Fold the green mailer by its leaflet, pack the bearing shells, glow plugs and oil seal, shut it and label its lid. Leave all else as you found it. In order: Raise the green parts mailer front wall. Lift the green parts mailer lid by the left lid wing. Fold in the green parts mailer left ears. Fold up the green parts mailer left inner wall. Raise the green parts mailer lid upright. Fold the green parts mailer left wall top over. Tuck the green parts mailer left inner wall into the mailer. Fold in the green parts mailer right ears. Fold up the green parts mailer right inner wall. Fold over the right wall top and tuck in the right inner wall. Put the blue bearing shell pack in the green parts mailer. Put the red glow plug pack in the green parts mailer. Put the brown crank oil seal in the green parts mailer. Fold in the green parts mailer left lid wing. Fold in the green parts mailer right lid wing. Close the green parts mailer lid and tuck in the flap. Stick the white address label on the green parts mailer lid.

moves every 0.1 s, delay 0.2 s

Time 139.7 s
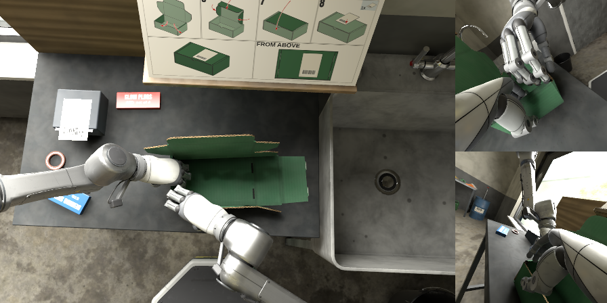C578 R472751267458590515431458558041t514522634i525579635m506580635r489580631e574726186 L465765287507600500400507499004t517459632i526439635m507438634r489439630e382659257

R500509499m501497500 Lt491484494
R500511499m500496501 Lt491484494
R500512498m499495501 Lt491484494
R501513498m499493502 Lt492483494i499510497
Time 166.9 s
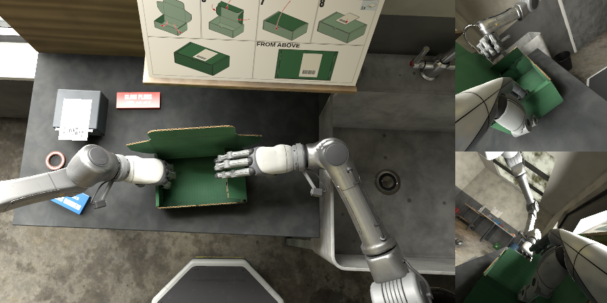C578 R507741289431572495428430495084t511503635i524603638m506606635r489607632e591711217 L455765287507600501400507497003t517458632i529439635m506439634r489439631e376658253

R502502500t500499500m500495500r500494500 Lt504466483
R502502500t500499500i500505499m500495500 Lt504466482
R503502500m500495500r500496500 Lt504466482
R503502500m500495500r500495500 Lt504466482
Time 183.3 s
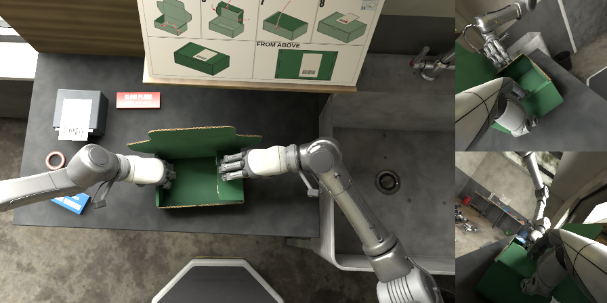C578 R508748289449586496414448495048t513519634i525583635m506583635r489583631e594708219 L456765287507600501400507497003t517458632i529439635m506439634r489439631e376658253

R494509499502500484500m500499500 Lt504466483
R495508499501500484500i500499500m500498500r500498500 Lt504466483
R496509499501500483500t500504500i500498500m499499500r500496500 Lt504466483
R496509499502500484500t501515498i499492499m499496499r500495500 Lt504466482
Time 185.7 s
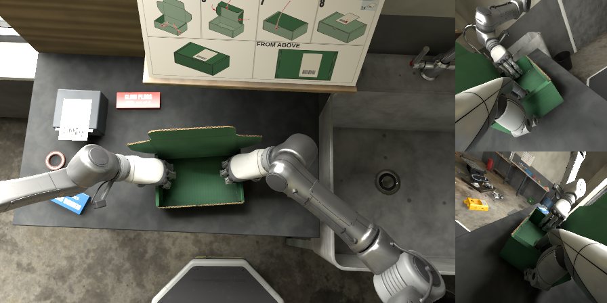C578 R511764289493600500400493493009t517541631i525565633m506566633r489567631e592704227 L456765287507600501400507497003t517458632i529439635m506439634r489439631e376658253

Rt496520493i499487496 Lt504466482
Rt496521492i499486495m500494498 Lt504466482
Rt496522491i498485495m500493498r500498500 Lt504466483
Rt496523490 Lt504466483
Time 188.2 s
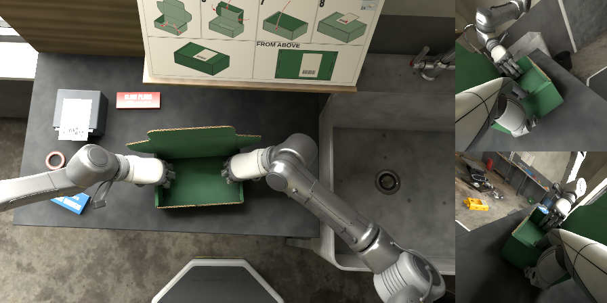C578 R511764290493600500400493494003t518543631i525562634m507563633r489564632e592704227 L455765287507600501400507497004t517459633i527438635m507438635r489438631e376658253

Rt492524489 L500500500i500499500m500499500r500498500
Rt492524489m499491495 Lt500503499i501496499m500496500r500496500
Rt492524489 L500500500t499508501i500491500m500492501r500491500
Rt492524489 Lt498514502i499487500m500489501r500489500
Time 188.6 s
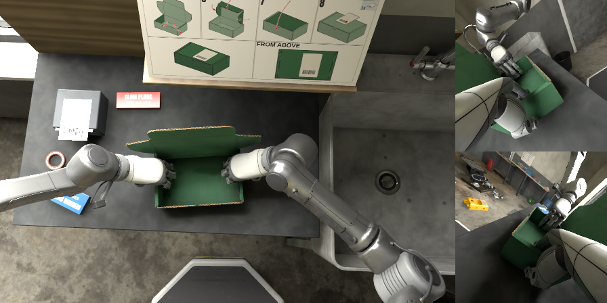C578 R511764290493600500400493494003t518543631i525562634m507563633r489564632e592704227 L455765287507600501400507497008t517461632i529437635m507437634r489437631e376658253

Rt492524489 Lt498514502i497488501m500488501r500488500
Rt492524489 Li497492500r500491500
Rt492524489 Li497496500
Rt492524489
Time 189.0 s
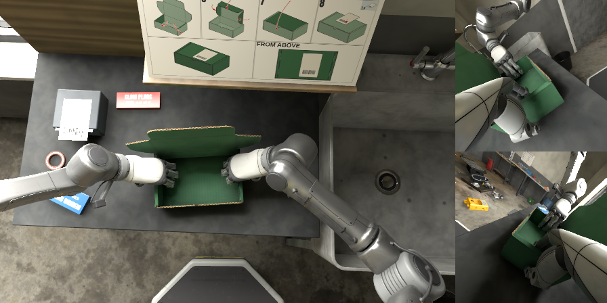C578 R511764290493600500400493493003t518543631i525562634m506563632r489564632e592704227 L455765288507600501400507497028t515471634i528426635m507427635r489427631e376658253

Rt492524489 Li499500500
Rt492524489
Rt492524489
Rt492524489
Rt492524489
Rt492524489
Rt492524489
Rt492524489
Rt492524489
Rt492524489 L500496499
Rt492524489 L501486498
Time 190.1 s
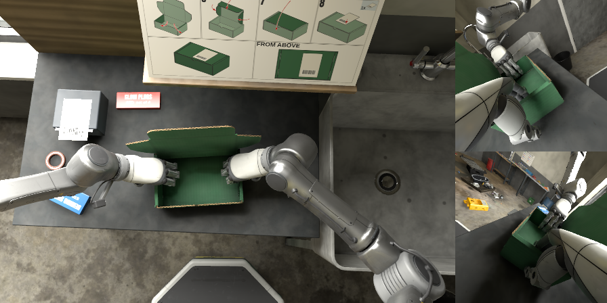C578 R511764290493600500400493493003t518543631i525562634m506563632r489564632e592704227 L455765288507600501400507497041t514478634i525421635m507421636r489420631e376658253

Rt492524489 L502473497
Rt492525489 L504460496
Rt492525489 L510453493
Rt492525489i497485494m500490495 L523456486499499499500
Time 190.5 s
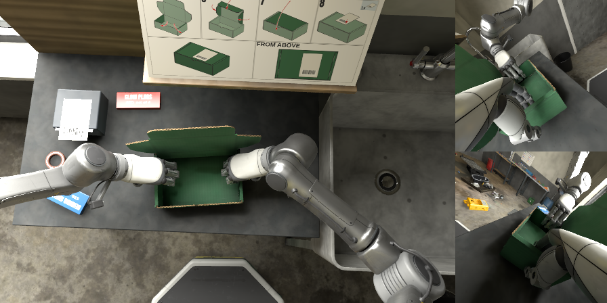C578 R511764290493600500400493493003t518543631i525562634m506563632r489564632e592704227 L456757287507600501400507497041t514478634i525421635m507421636r489420631e374653253

Rt492525489 L532466481499496497500
R500504498t492525488 L534479481500490494500
R500503498t492525489i498484493 L532490484500486492500
R500502498t492524489 L528498486500484490500
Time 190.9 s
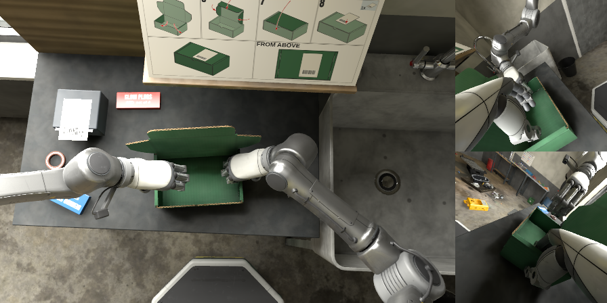C578 R511764290493600500400493493003t518543631i524562634m507563633r489564632e592704227 L466740281509600501401509492041t514478634i525421635m507421636r489420631e374639256

Rt493526488i498482492m499489494r500498500 L525502488501483490500
Rt493526488i497483493 L523503489501483490500
Rt493526488 L524503489501483490500
Rt493526488i496484494r500493497 L525504488501483490500
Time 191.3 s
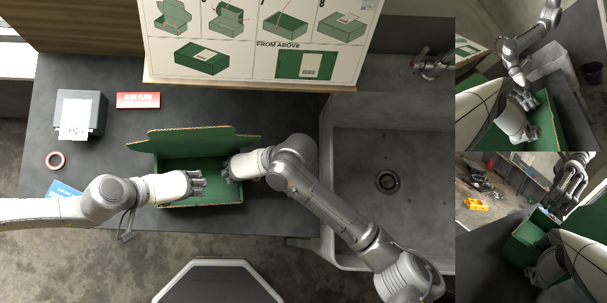C578 R511764290493600499400493493003t518543631i527562634m507563633r489564632e592704227 L478739275521598505408522469041t514478634i525421635m507421636r489420631e371651251

Rt493526488i497483493r500492497 L525504489501483490500e505556471
Rt493526488r500493497 L526505489502482489500e510556471
Rt493527488 L528508491502483490500e517556472
Rt493527487i496484493 L532513494501486492500
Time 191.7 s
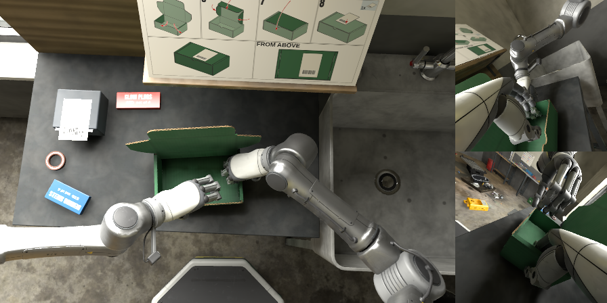C578 R511764290493600499400493493003t518543631i526562634m507562633r489562632e592704227 L489740271533594511422534447041t514478634i525421635m507421636r489420631e371672241

Rt493527487 L534517498501490495500
Rt493527487 L529518501501495497500
Rt493527487 L520514502
Rt493527487 L509507501
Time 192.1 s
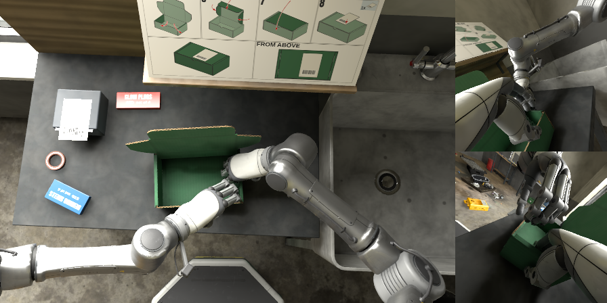C578 R511764290493600499400493493003t518543631i526562634m506562633r489562631e592704227 L503745270540590519436542435041t514478634i525421635m507421636r489420631e380693232

Rt493527487 L503502499
Rt493527487
Rt493527488 L500500499
Rt493527488
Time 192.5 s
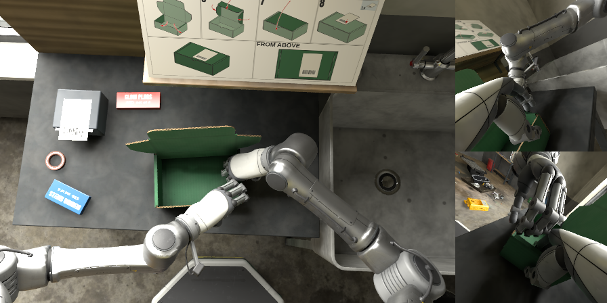C578 R511764290493600499400493493003t518543631i525562634m506562633r489562631e592704227 L507748270540589519437542435041t514478634i525421635m507421636r489420631e385698230

Rt493527488
Rt493527487r500493497 L499500500
Rt493527487
Rt493527487
Rt493527487
Rt493527487
Rt492525488m500490495 L499500499
Rt491521491i497487494m500491496r500494497 L499502499
Rt490518492i498488495m499492496 L499506500
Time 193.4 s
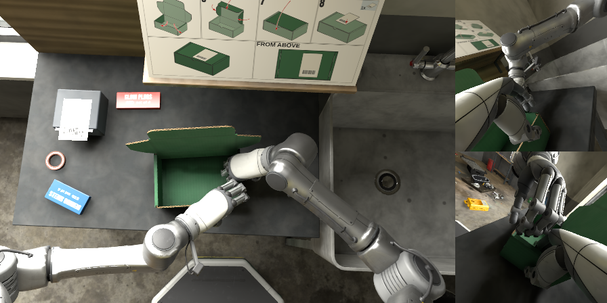C578 R511764290493600499400493493003t518543631i525562634m506562633r489562631e592704227 L506749270540589519437543435041t514478634i525421635m507421636r489420631e385698230

Rt491516494i498489496m499493497 L499508500
Rt491515494i498490496m499494497r500495498 L499508500e501501500
Rt491514494 L499507499e501501501
Rt492514495 L499508500m499500500e502503499
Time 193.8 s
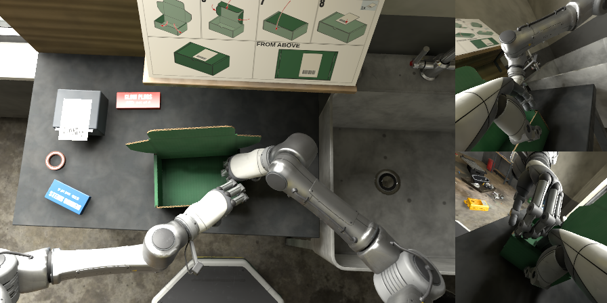C578 R511764290493600499400493493003t517543631i525562634m507563633r489562631e592704227 L506751270540589519437542435041t514478634i525421635m507421636r489420631e385699229

R501502498t492514495r501495498 L500510500e503504498
Rt492514496i499491497m500495498 L500511500e503503498
Rt492514495 L500512500m499503502e503503499
Rt492514495r500496498 L499514501498500502500e504503499
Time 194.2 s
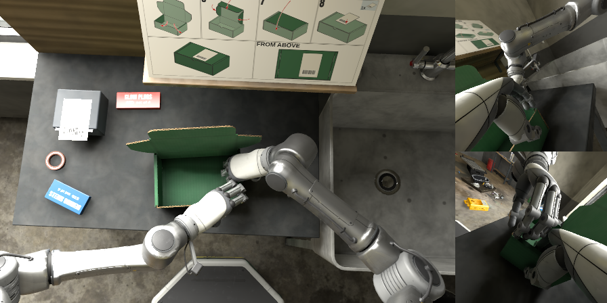C578 R511764289493600499400493493004t517542631i524562634m506562633r488562631e592704227 L506752270541589520437544436042t514478634i525421635m507419634r489420631e386700228

Rt492515495m500495498 L499515501m498506503
Rt492515495 L499516501m498507503
Rt492515495 L499516501m498508503
Rt492516494m499494498 Lm498509503
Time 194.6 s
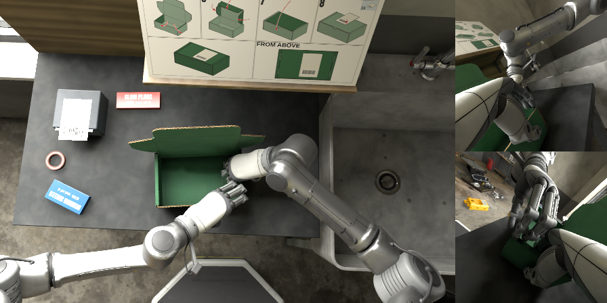C578 R511764289493600500400493493004t517541632i525562634m507562633r489562631e592704227 L506752270542588521437545437043t514478634i525421635m508416634r489420631e386701226

Rt492516494i499491497 Lm497511502
Rt492516494r500497499 Lm497513502
Rt492517494m500495497 Lm497515501
Rt492517494 L497515503m497516501
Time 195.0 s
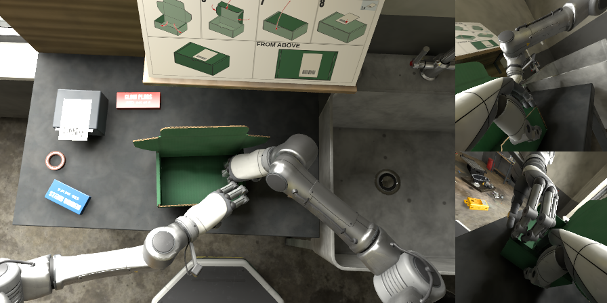C578 R511764289494600500400494493005t517541633i525561634m506561633r489561630e592704227 L506753270543588521437546437044t514478634i525421635m508414636r489420631e386702225

Rt492517493 Lm496517500
Rt492517493 Lm496518499
Rt492517494 Lm496519499
Rt492516494 Lm497518498
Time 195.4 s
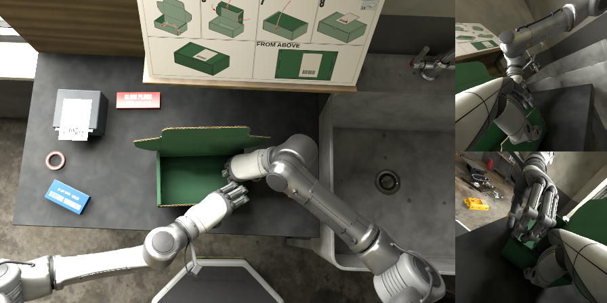C578 R511764289493600500400493493005t517541633i525561634m507562633r489561631e592704227 L507753270543587522437547438044t514478634i525421635m508415637r489420631e386703224

Rt492516494 Lm498517499
Rt492516494 Lm499515499
Rt492515494
Rt492515494
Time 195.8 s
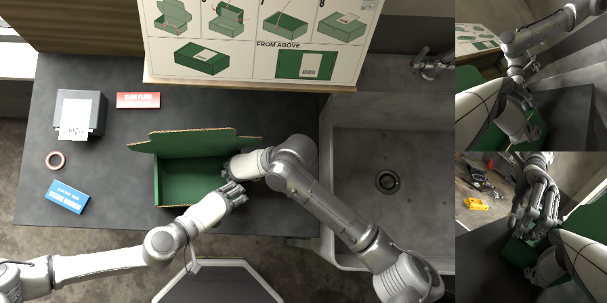C578 R511765289494600500400494493004t517542632i525562635m507562633r489562631e592704227 L506752270543587522437547437041t514478634i525421635m505421634r489420631e386702225

Rt492515494 Lm500513501
Rt492515494 L498510500
Rt492515494 L498497500
Rt492515494 L492483500m500512500
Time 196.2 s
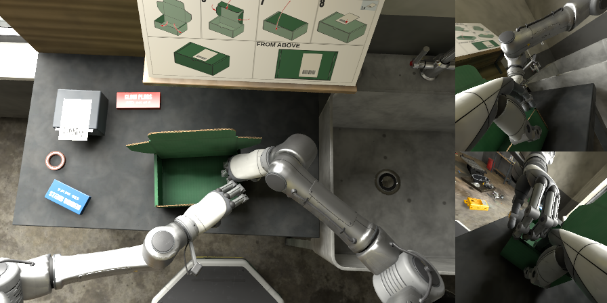C578 R511765289494600500400494493004t517542632i525562635m507562633r489562631e592704227 L506752270543588522437546437041t514478634i525421635m505422635r489420631e386702225

Rt492515494 L479471498m500507498e476469516
Rt492515495 L464466496m501491500e464463506
Rt492515495 L454472494m501488500e458464492
R504500497t492515495 L449478494499500501500m501490500e457464484
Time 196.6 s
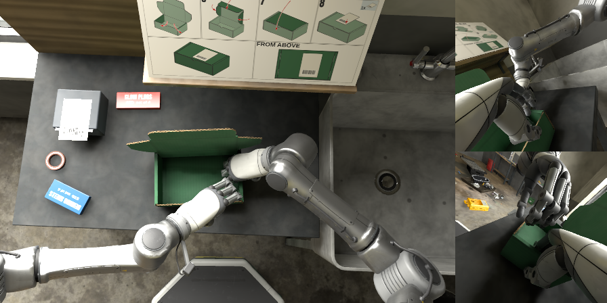C578 R511765290493600499400493493004t517542632i525562635m507562633r489562631e592704227 L500744270540589520437543435035t514478634i525421635m505433635r489420631e381695230

R511500497t492515494 L447483494498499504500e460461484
R519500498500499500500t492515494 L447488494497497507500t500502500i500498500m500496500r500498500e465457488
R527500498500498501500t492515494 L447492494496495511500t499505500i500495500m500494500r500495500
R531500498500498501500t492515494i498489496 L447495495495494513500t499508500i500491500m500491500r500492500
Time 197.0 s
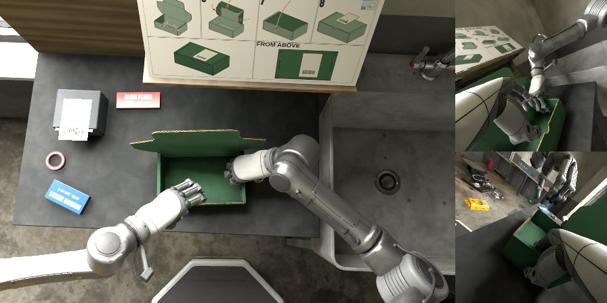C578 R514764289493600499400493493004t517542632i525563635m507562634r489562631e594704226 L478735268537591518436539434041t514478634i525421635m506421635r489420631e363679225

R531500497500498500500t492515494 L448496494494494514500t498510500i500490500m500490500r500490500
R528500497500498500500t492515494 L452497494494494513500t498511500i500489500m500489500r500489500
R523500498500498500500t492514494r500497499 L459497495496495511500t498510500i500491500m500491500r500490500e488464496
R516500499t492514494 L471498496497496508500i500494500m500494500
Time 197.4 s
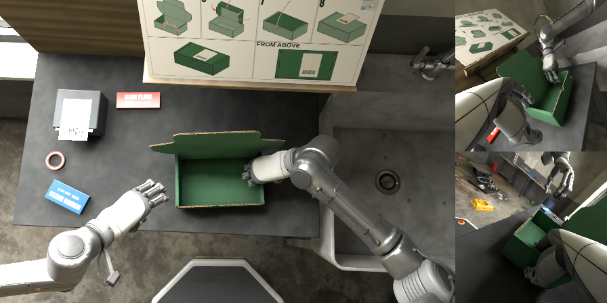C578 R526764288493600499401493490004t517542632i525563635m507562634r489562631e601702223 L455733267518597514437523426060t512487634i525411635m506411635r489410631e351660221

R508500499t492514494 L485499498
Rt492515494i498488495m499493497
Rt492515495
Rt492515495
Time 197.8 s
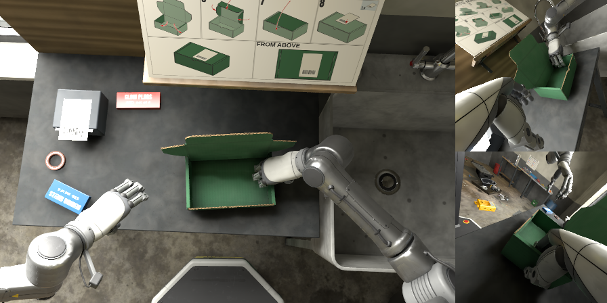C578 R532765287493600499401493489004t517542632i525563635m507562633r489562631e605700221 L444733266509599511439514422076t511495634i525403635m506403635r488402631e347649219

Rt492515495
Rt492515494
Rt492515494 L502499499
Rt492515494
Rt492515494
Rt492515494
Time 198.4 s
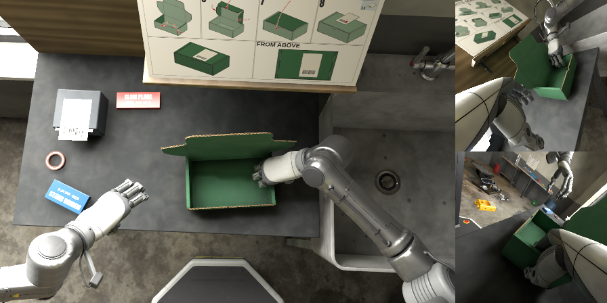C578 R532764287493600499401493489004t517542632i525563635m506562634r489561631e605700221 L444733266509599511438514422076t511495634i525403635m506403635r488402631e347649219

Rt492515494
Rt494512496i499491497m500495498r500498499
Rt497505499i500496499m500498499r500499500
Rt500499500i500501500m500501500r500501500
hold
Rm500501500r500501500
Rt500499500i500501500m500501500r500501500
Rt500498500i500503500m500503500r500503500
Rt499492500i500508499m500507500r500508500
Rt498487501i500512500m500510501r500511500
Rt498486501i500512500m500512501r500514500
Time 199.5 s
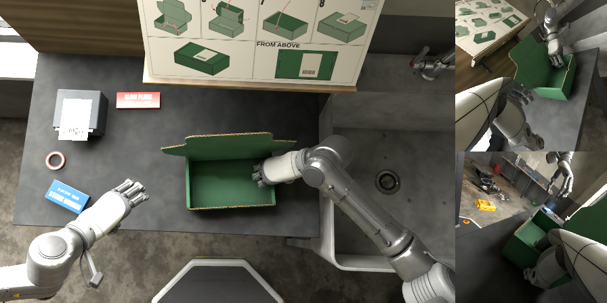C578 R532765287493600499401493489010t517539633i525566635m506565634r489564631e605700221 L444733266509599511438514422076t511495634i525403635m506403635r488402631e347649219

Rt498490501i500507501
hold
hold
Rt500499500
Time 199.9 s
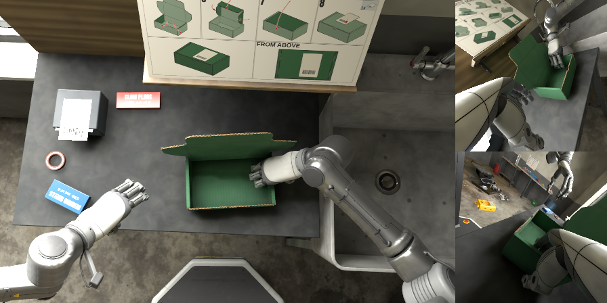C578 R532765287493600499401493489037t514525634i525578635m506577635r489578631e605700221 L444733266509599511439514422076t511495634i525403635m506403635r488402631e347649219

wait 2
R500498499
R500488499
R501476499
R502465499500501500500
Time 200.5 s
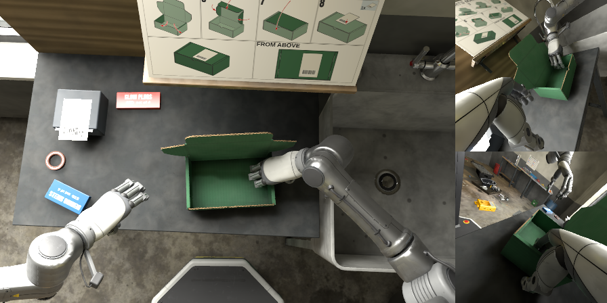C578 R531765287493600499401493489039t514523634i525579636m506579635r489580631e605700221 L444733266509599511439514422076t511495634i525403635m506403635r488402631e347649219

R505460498499503500500
R513466494499508499500
R520476491499513499500
R524486489499516499500
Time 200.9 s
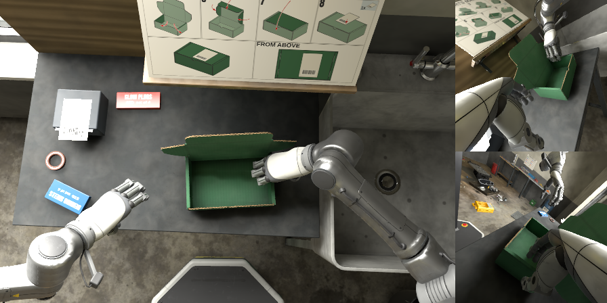C578 R533749287494600499401494492039t514523634i525579636m506579635r489580631e609695222 L444733266509599511438514422076t511495634i525403635m506403635r488402631e347649219

R526493489500517499500
R526496489500517498500
R525497489499517498500
R525497490499517498500
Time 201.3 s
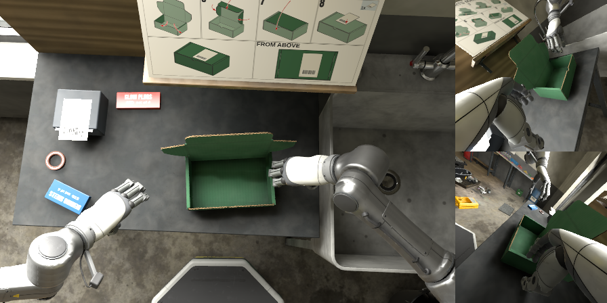C578 R543744283496600500401496516039t514523634i525579636m506579635r489580631e619693211 L444733266509599511438514422076t511495634i525403635m506403635r488402631e347649219

R525497490500517498500
R525496489500517498500
R523496490500515498500
R515498493500510499500
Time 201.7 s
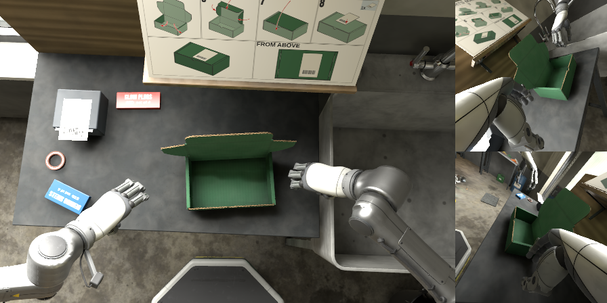C578 R554743279498600500409499541039t514523634i525579636m506579635r489580631e625691199 L444733266509599511438514422076t511495634i525403635m506403635r488402631e347649219

R505499497
hold
hold
L487504501499498501500
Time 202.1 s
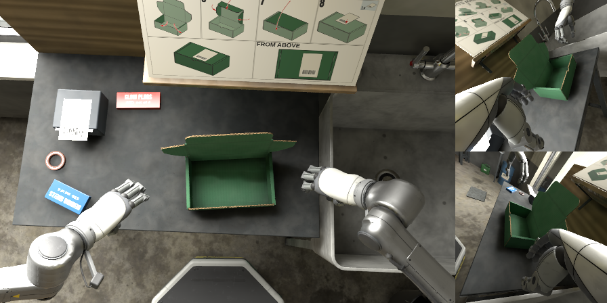C578 R559742276499600500414500551039t514523634i525579636m506579635r489580631e628691191 L444733266509599511439514422076t511495634i525403635m506403635r488402631e347649219

L473509504499497501500
L461514506498495501500
L454517508498494501500
L451518509497494502500
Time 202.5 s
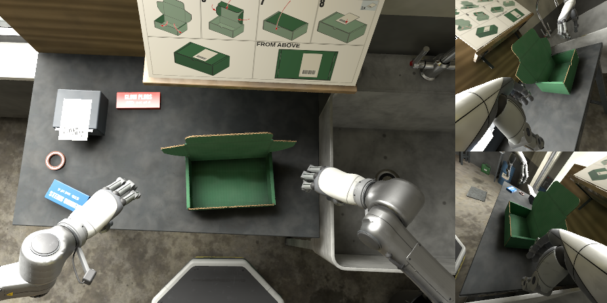C578 R559742277499600500414500551039t514523634i525579636m506579635r489580631e627691191 L437736267507599510441512420076t511495634i525403635m506403635r489402631e346648216

L450518509497494502500e494490486
L450518509497493502500e496493489
L450518509498493502500
L452518508498494502500
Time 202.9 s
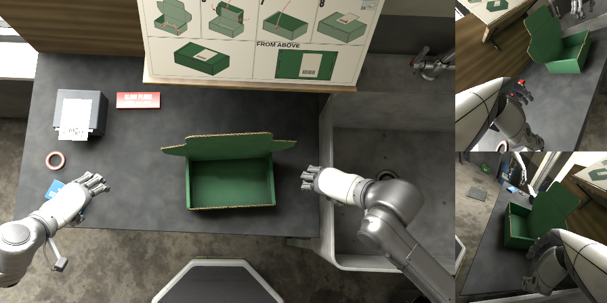C578 R559742277500600500414500551039t514523634i525579636m506579635r489580631e627691191 L416744271504600506448507415076t511495634i525403635m506403635r489402631e342644208

L456519507498495502500
L470521505498496501500
L484521503499497501500
L494513501
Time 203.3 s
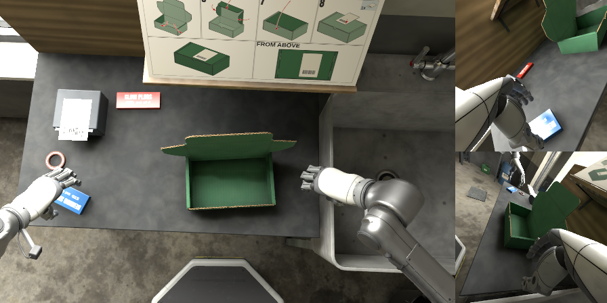C578 R559742277500600500414500551039t514523634i525579636m506579635r489580631e627691191 L396752275502600503455503411076t511495634i525403635m506403635r489402631e341645203

hold
L500499498
hold
L501500499
